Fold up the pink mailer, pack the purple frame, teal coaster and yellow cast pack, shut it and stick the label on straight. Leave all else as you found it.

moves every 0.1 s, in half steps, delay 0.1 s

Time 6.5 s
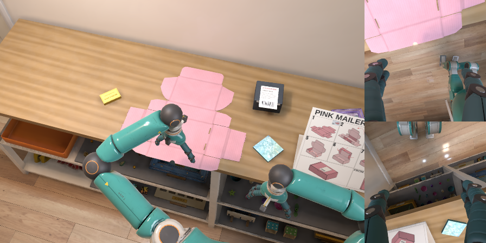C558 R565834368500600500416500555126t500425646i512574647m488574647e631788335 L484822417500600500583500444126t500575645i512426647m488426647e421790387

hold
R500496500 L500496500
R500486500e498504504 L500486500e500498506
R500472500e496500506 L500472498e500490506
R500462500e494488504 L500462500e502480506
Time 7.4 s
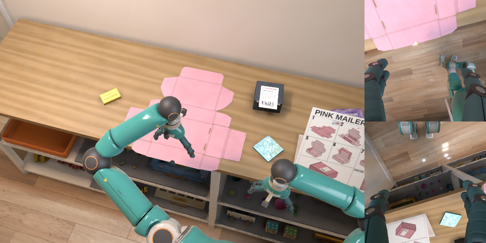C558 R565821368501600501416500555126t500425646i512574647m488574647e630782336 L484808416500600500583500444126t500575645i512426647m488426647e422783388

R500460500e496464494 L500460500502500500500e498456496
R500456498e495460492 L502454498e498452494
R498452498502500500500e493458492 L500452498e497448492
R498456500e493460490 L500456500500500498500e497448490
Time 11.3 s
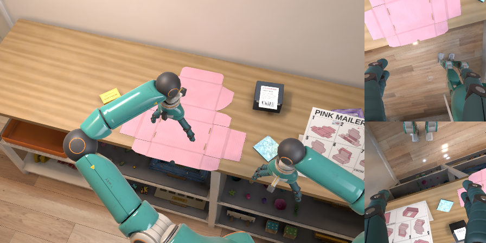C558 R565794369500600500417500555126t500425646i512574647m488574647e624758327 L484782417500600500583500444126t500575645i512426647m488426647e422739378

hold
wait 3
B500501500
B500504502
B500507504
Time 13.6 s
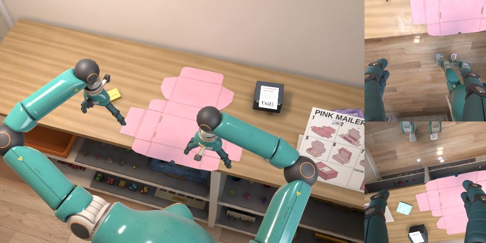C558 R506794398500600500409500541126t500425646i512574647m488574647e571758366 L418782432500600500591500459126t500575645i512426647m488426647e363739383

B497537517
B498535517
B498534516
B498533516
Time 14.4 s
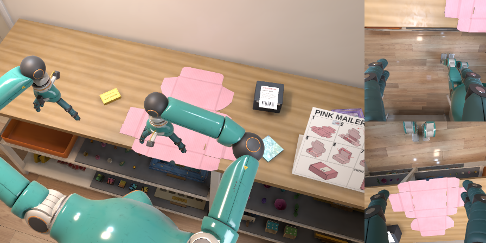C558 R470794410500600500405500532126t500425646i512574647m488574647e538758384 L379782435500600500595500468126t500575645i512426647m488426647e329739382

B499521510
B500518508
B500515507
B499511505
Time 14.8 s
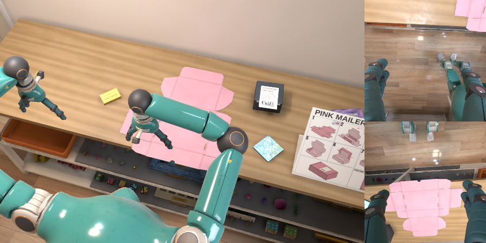C558 R460794413500600500404500529126t500425646i512574647m488574647e528758389 L368782436500600500595500470126t500575645i512426647m488426647e320739381

B499507504
B500504502
hold
hold
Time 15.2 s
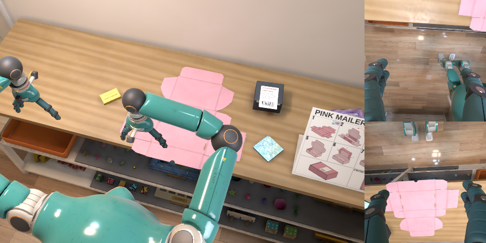C558 R457794413500600500404500529126t500425646i512574647m488574647e525758390 L366782436500600500596500471126t500575645i512426647m488426647e317739381

hold
hold
hold
hold
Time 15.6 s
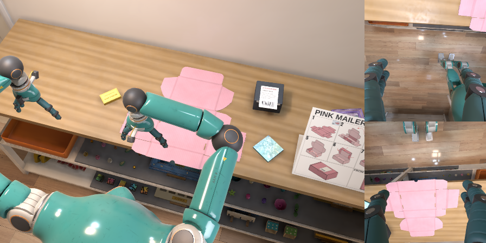C558 R457794413500600500404500529126t500425646i512574647m488574647e525758390 L366782436500600500596500471126t500575645i512426647m488426647e317739381

hold
E499501
E485502
E459504
E426508
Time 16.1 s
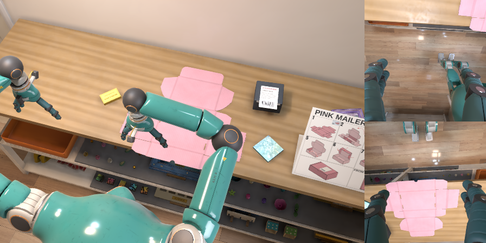C558 R457794413500600500404500529126t500425646i512574647m488574647e525758390 L366782436500600500596500471126t500575645i512426647m488426647e317739381

E394511
E372513
E363514
E368514
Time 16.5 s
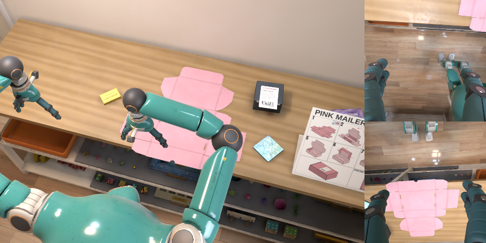C558 R457794413500600500404500529126t500425646i512574647m488574647e525758390 L366782436500600500596500471126t500575645i512426647m488426647e317739381

E386512
E415509
E450505
hold
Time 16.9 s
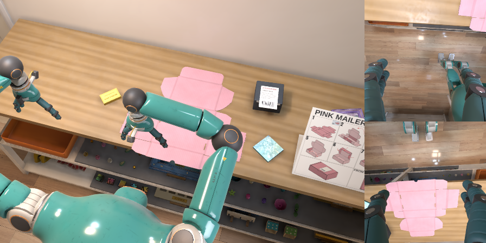C558 R457794413500600500404500529126t500425646i512574647m488574647e525758390 L366782436500600500596500471126t500575645i512426647m488426647e317739381

hold
hold
hold
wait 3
L502500499499498498500
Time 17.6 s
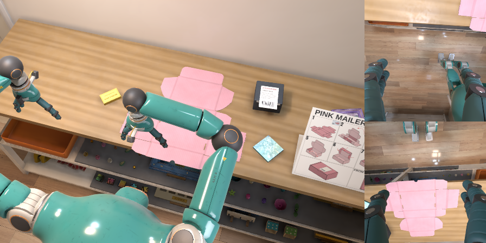C558 R457794413500600500404500529126t500425646i512574647m488574647e525758390 L366782436500600500596500471126t500575645i512426647m488426647e317739381

L506504499499494492500
L513506501499490483500
L521508502497484477500
L529506500495476469500
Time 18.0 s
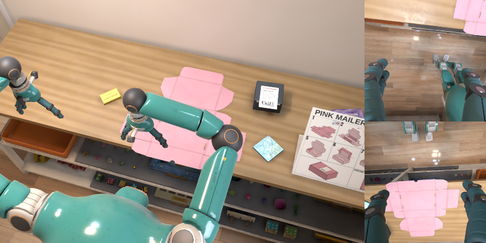C558 R457794413500600500404500529126t500425646i512574647m488574647e525758390 L369783436511599499597489478126t500575645i512426647m488426647e316742380

L536504502492470462500
L541500504488466453500
L550494509482460445500
L554486513477456438500e475550493
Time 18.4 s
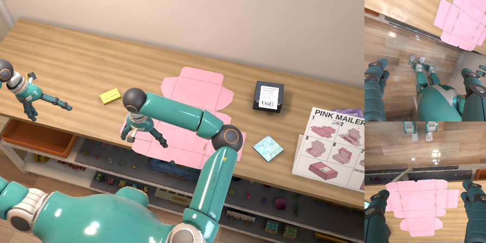C558 R457794413500600500404500529126t500425646i512574647m488574647e525758390 L379783437545589498589455507126t500575645i512426647m488426647e311748378

L556474519470452432500e476562495
L555460526461448426500e479566498
L547448536449446420500e482572499
L536436547439448416500e486578504
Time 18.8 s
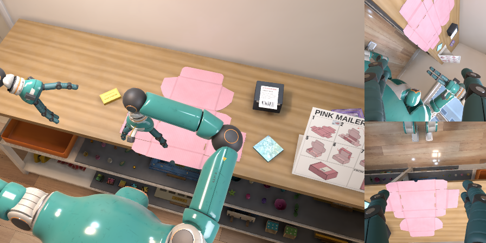C558 R457794413500600500404500529126t500425646i512574647m488574647e525758390 L393771444589545504534427560126t500575645i512426647m488426647e307762378

L523434562426452410500e495586509
L509436575415458406500e501590513
Re500498500 L493448588405464404500e507592516
L482466602396472402500
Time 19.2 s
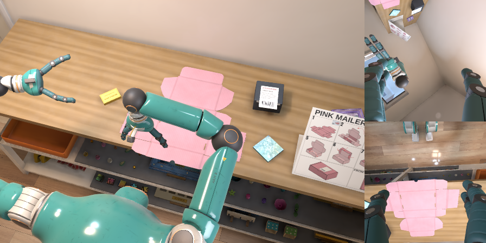C558 R457794413500600501404500528126t500425646i512574647m488574647e525757390 L395757459597492522477471593126t500575645i512426647m488426647e307780381

L477500617383482398500
L483522619381492397500
L500566620372500399500
L530598613370510402500
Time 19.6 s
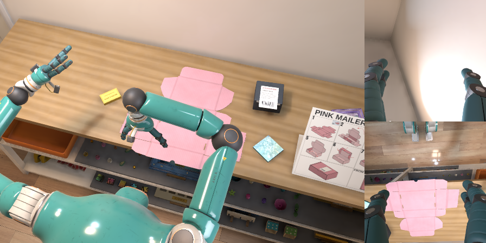C558 R457794413500600500404500529126t500425646i512574647m488574647e525757390 L392765489570461560496581558126t500575645i512426647m488426647e315800388

L564624601369516407500
L596640580370520418500
L622640553375522429500
L635630528382518441500e578528553
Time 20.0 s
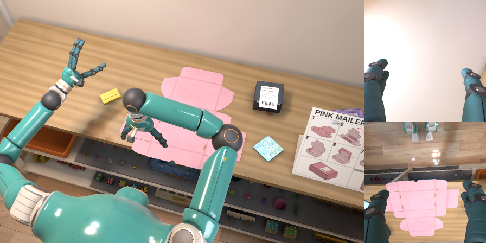C558 R457794413500600500404500529126t500425646i512574647m488574647e525757391 L410792504563485576549584477126t500575645i512426647m488426647e331813400

L639618509390514454500e576510554
L628600498399508468500e573494555
L612584490408504479500e565482554
L592566486419496490500e560472552
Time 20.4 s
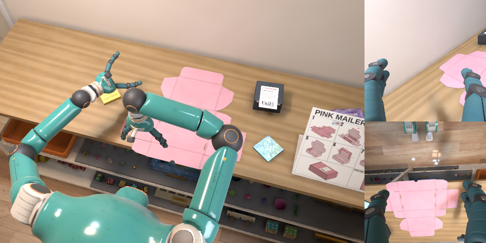C558 R457794413500600500404500529126t500425646i512574647m488574647e525757390 L439816504568525568563528427126t500575645i512426647m488426647e347813412

L574552485429488497500e558464547
L555542487437484501500e553460542
L543532488443480505500e551458537
L531526486450476507500e548458534
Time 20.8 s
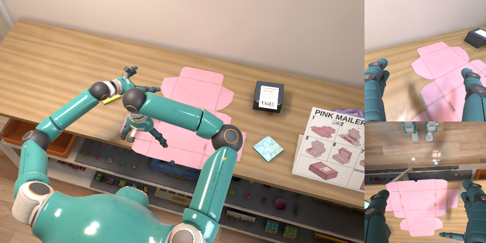C558 R457794413500600500404500529126t500425646i512574647m488574647e525757390 L452827501561556556572491431126t500575645i512426647m488426647e360805421

L523514488458474508500e543458529
L514512487463474510500e541460523
L510506487469476509500e538462521
L504500489474476509500e531464517
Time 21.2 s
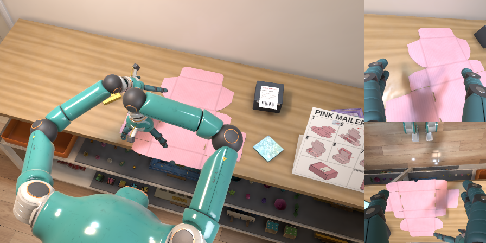C558 R457794413500600500404500529126t500425646i512574647m488574647e525757390 L455830498546575548585479451126t500575645i512426647m488426647e368796426

L500502491478478510500e528470514
L501496493484480509500e525474511
L499494494488484507500
L498496495492488506500
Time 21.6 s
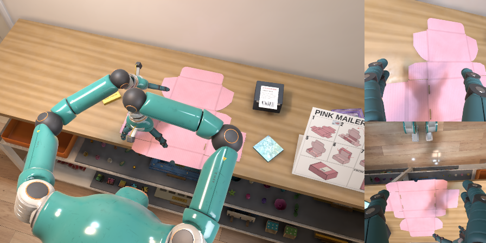C558 R457794413500600500404500529126t500425646i512574647m488574647e525758390 L454830496534583544592480468126t500575645i512426647m488426647e374791429

L497498497495490504500
Le505488502
L500498500
L500496500500500500500
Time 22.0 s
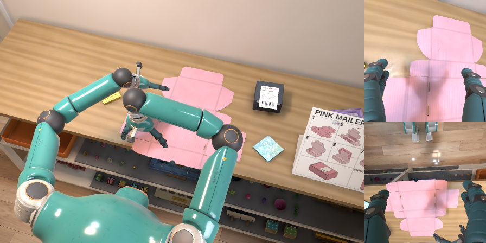C558 R457794413500600501404500529126t500425646i512574647m488574647e525757390 L454829495530585544594481472126t500575645i512426647m488426647e375789429

hold
hold
R536518528507536501500t500505500i500495500m500495500e534488483 L500520500t500495500i500505500m500505500
R573538557512570503500e561494471 L500538500t500488500i500512500m500512500
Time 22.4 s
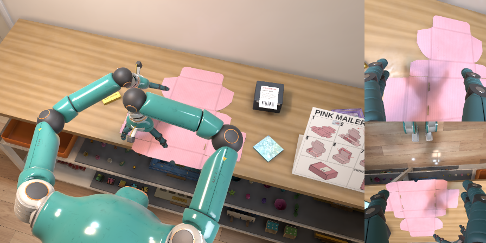C558 R460796416500600503408499539126t500426646i512573647m488573647e528756389 L454831495530585544594481473126t500574646i512427647m488427647e375790429

R588546566513582505500e565512469 L503548501t500488500i500512500m500512500
R585546565514584507500t500502501 L503546501t500490500i500511500m500511500
R581544560515582509500t500510503i500493502m500493502 L500546500t500493500i500511500m500511500
R579544559514582511500t500502500i500498500m500498500 L500542500t500495500i500510500m500510500
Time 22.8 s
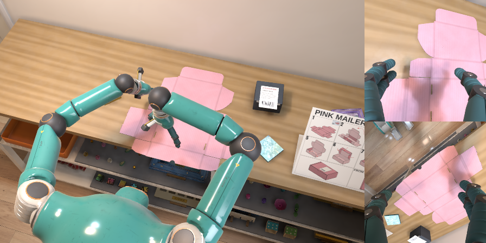C558 R479806430499599513449489585118t500432647i512568647m488568647e541761382 L454841495530585543594481472101t500560646i512442647m488442647e376795428

R576544558515582513500t500507502i500494502m500494502 L500526500t500495500i500504500m500504500
R575546557515580515500t500496498i500502499m500502499 Lt500494500i500503500m500503500
R572546554514580518500 Lt500501500i500503500m500503500
R571546552513580520500 Lt500491501i500511500m500511500
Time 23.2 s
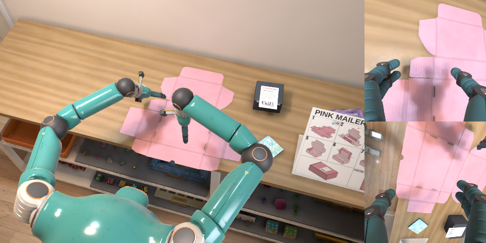C558 R495816443499597524510477597115t500433647i512566648m488566648e549768377 L454845495530585544594481472090t500555646i512448647m488448647e376797427

R568544551514580522500i500502499m500502499 Lt500497500i500501500m500501500
R566544552515580524500 Lt500489500i500506500m500506500
R563544549514578527500 Lt500501499i500496500m500496500
R562546547515578528500
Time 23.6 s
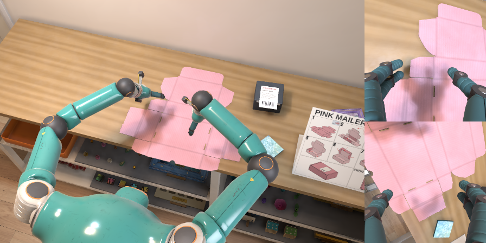C558 R510826455498594534568476570118t500432646i512567647m488567647e553777373 L454845495530585544594481473077t500548646i512454647m488454647e376797427

R559546544515576528500
R556546543514576531500
R555544541513574536500
R553544540514574537500
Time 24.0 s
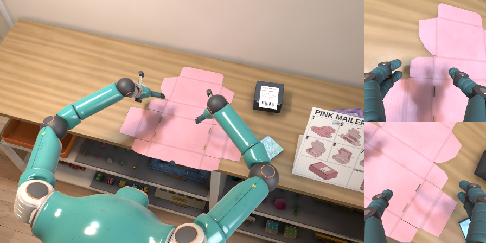C558 R523836465498590544598494518118t500432646i512567647m488567647e554786371 L454845495530585544594481473085t500552646i512450647m488450647e376797427

R552546538514574537500e499538492
R546544534514568537500e497534493
R529526520509540525500
R510506507503512507500
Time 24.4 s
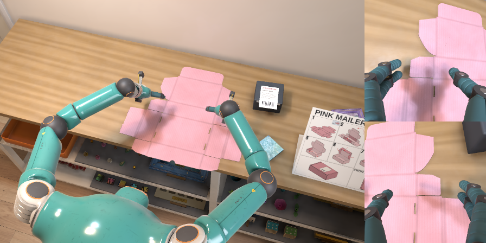C558 R532844472497585552594519473118t500432646i512567647m488567647e553793369 L454845495530585544594481473085t500552646i512450647m488450647e376796427

hold
hold
R496530506 L498530505
R496558511 L498558510
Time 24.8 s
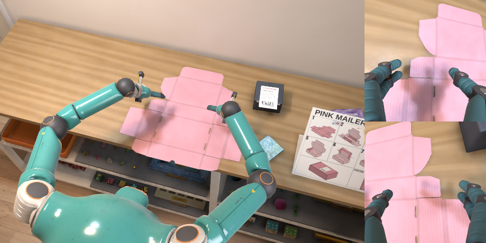C558 R532846473498585553594519473118t500432646i512567647m488567647e552794370 L454847496530585544594481473085t500552646i512450647m488450647e376797427

R493562510 L498564510
R496544506 L499546507
R498536501 L499538503
R500530500 L500528500
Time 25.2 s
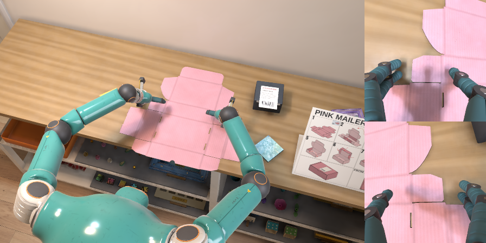C558 R531858475498585552594519473118t500432646i512567647m488567647e549800371 L454858497530585543594481472085t500552646i512450647m488450647e379803425

R500518500 L500516500
hold
Rm500499501 Lm500499500
hold
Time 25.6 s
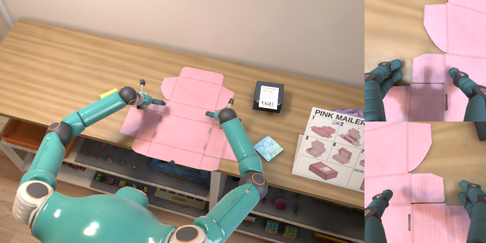C558 R531858475499585553595518473119t500432646i512567647m488568646e548800371 L453860497530585544594481472084t500552646i512450647m488451647e379804425

Lm500498500
Rm500499501 L501508502
L501512502
Lm500497500
Rm500499501
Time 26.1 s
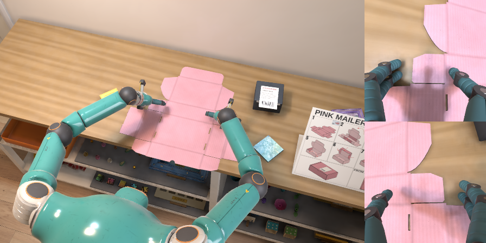C558 R531858475500585553595517473119t500431646i512567647m488568646e548800372 L454860497529585544594482472085t500552646i512450647m488450646e379804425

hold
hold
R500508491m500498501 L498508495e487498501
R500504485 L496504486m500496501
R496504482 L494504481
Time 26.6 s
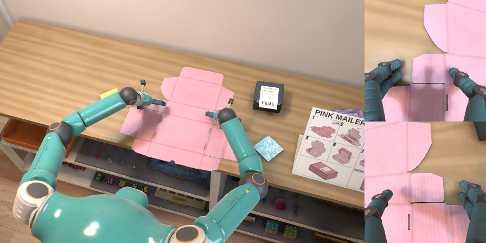C558 R531858474500585552595517473119t500431646i512567647m488567647e550800370 L453860497529585544594482472085t500552646i512450647m488450646e378803425

R496504480 L494504481
R495504478 L492506482
R494504476 L493506479
R489506465497502503500e523498477 L489506465496500500500
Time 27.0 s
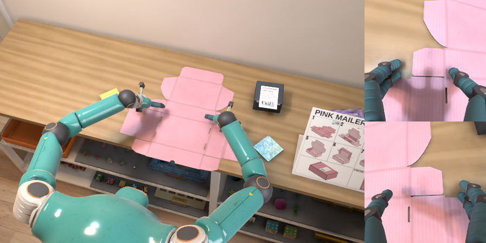C558 R530858470499585553595518473118t500431646i512567647m488567647e553801367 L452860493530585544594482472086t500552646i512450647m488448647e374804424

R485506452e528498470 L485506452
R483506436m500500499e532502459 L482506440496500500500m500499500
R479506428495502504500 L479508433493500499500
R482504434 L481508436
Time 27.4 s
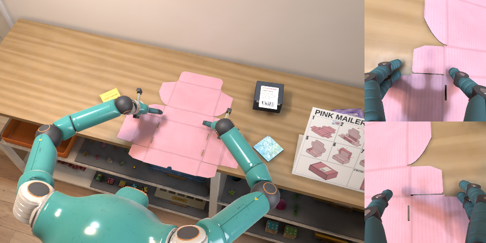C558 R526858459499586552594518473118t500431646i512567647m488566647e559801359 L449860482529586543594482472086t500552646i512450647m488448647e365806422

R484504444497500503500m500501500 L482508445496500500500m500500499
R489504459 L487508460m500501500
R491504475 L493506475496500500500e485498496
R497504488 L496506486
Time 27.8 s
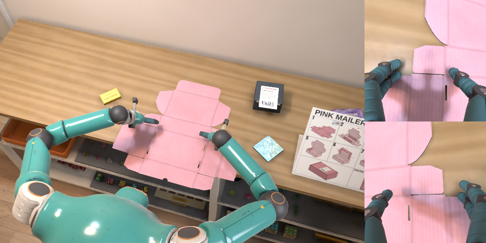C558 R523858448498586551594518472119t500431646i512567647m488568646e562801354 L446860471529586541594482472085t500552646i512450647m488449646e360807421

hold
hold
R496478500496502502500 L502478510497500497500
R485456500496502500500 L504450524495500489500
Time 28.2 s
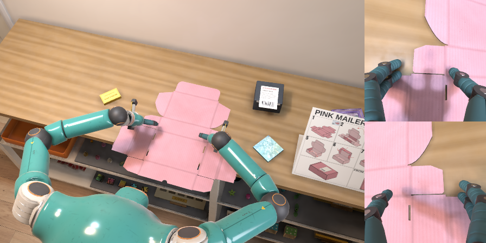C558 R523858447498587550594518472119t500431646i512567647m488568646e563801354 L446860471529587540594481472085t500552646i512450647m488449646e360806421

R452464486496500495500e493482523 L503432542490502472500
R418494464492500492500e479500531 L499440548481504456500
R404506457491500489500e467514539 L496444554478504446500
R404508455491500489500e455530542 L496444556478504444500
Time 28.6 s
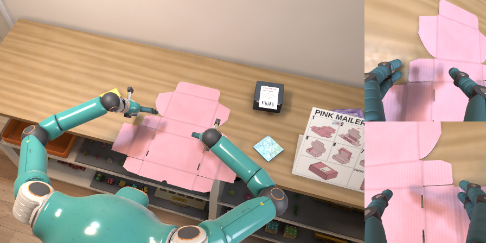C558 R508852441503589545595512471119t500431646i512567647m488567646e558800361 L447844482555578529583451474085t500552646i512450647m488449647e356803421

R404512455489500490500e440558537 L496448556477504442500
R404512455489500490500e423578534 L498452549480502445500
R404510455489500490500e417568534 L500470529489502465500
R408512455491500489500
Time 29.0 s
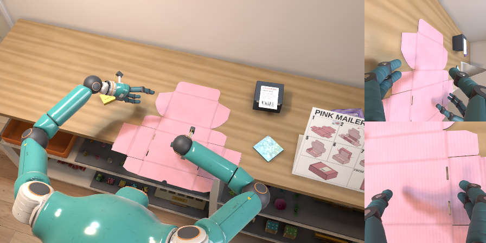C558 R489854432509592539595503470119t500431646i512567647m488567646e543814368 L447834491580558518560422481085t500552646i512450647m488449647e358807420

R430522465493500490500 L502500499499500498500
R455532478495500493500
R480534489499500498500
R494532496504500500500
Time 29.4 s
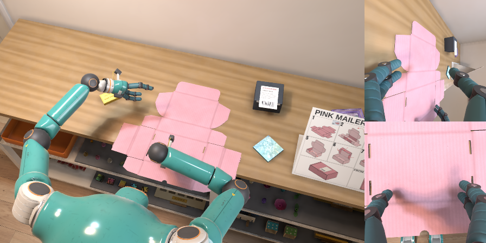C558 R476859425515592535595496470119t500431646i512567647m488567646e534818372 L448834491581556517558421482085t500552646i512450647m488449647e359807420

R500524496507500501500
R500518496509500500500
R498514496
R499508498
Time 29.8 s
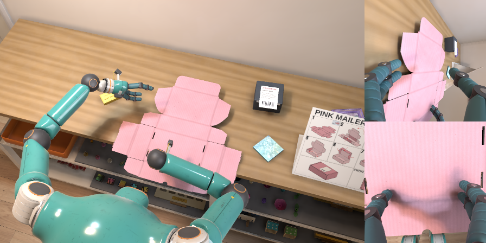C558 R476863425514590541595498470119t500431645i512567647m488567646e535821369 L448834491581556517558421482085t500552646i512450647m488449647e358807420

hold
hold
L504534509496502491500
Rt500501500 L507566516491506480500
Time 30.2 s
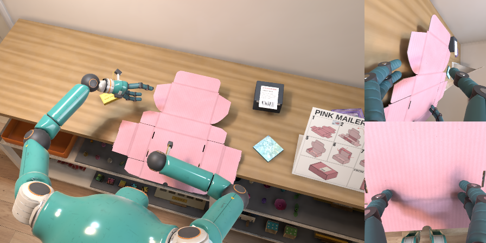C558 R476863425514590541595498470119t500431645i512567647m488567646e535821369 L448834492582555517558420482085t500552646i512450647m488449647e360808420

L519576513487506475500
L534558507488506473500
L548536494488506473500
R501500502 L558518488489504474500
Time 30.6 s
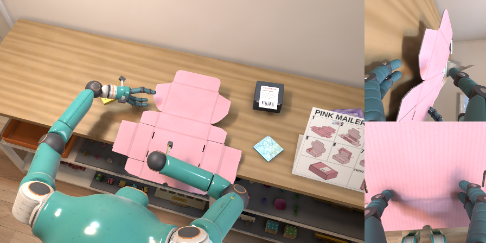C558 R476864425514590541595498470119t500431645i512567647m488567646e535821369 L454848493592539508539409487085t500552646i512450647m488449647e376815420

R501492502496502500500 L562510486491504475500
R502482504493502499500 L557510486492504477500
R501470508492500497500 L535506491494502485500
R505466511493500499500 L512502497
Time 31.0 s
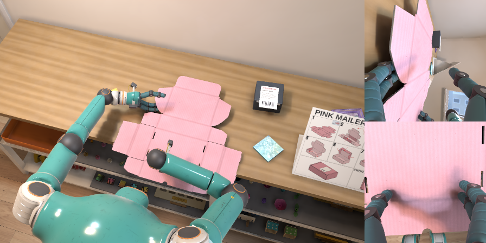C558 R476861425515591537595497469118t500432645i512567647m488567646e533819371 L466849490598522503522403493086t500552646i512449647m488449647e390813420

R526474530497500499500
R548488549504500498500e525474502
R554500553505500498500
R546508545505500498500
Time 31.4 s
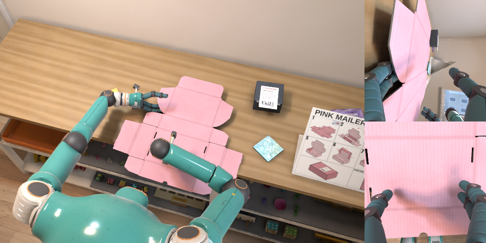C558 R483856433516591537595496469118t500432645i512567647m488567646e537814372 L467849490598521503521402493086t500552646i512449647m488449647e391813420

R527520527
R508528509
R500530500
R499530498t500499500 Lm500501500
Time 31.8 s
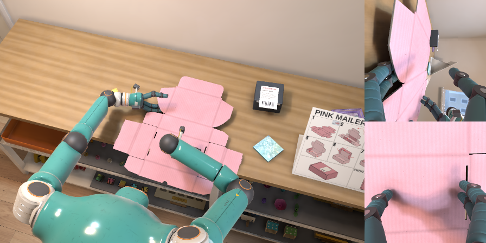C558 R488860438516591539595496469118t500432645i512567647m488567646e538816371 L467849490598521503521403493086t500552646i512449647m488448647e391813420

R500528496e492518492
Re491514495 Lm500505500
hold
Li500500499m500506500
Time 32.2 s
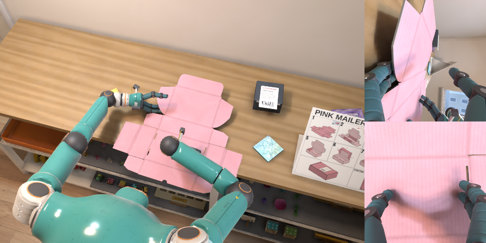C558 R488861438516590540595497469118t500433645i512567647m488568646e538817370 L466850490598521503521403493088t500552646i512449647m488445646e391813420

Rt500498500m500499501 L503498501m500507500
L517494495503504503500
L533492485506506504500i500501500m500508501
Rt500497500m500498501 L541488480508506503500
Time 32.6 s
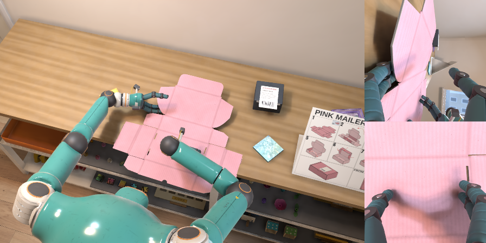C558 R487861438515590540595497469118t500433646i512567647m488568646e538817370 L468850489597523502523403491088t500552646i512448646m488446646e391814420

L537486475510506502500m500510501
Rt500496500 L524480470522508501500i500501501m500511501
L511474465537512499500m500512501
Rm500497501 L503472462542514497500i500502501m500513501
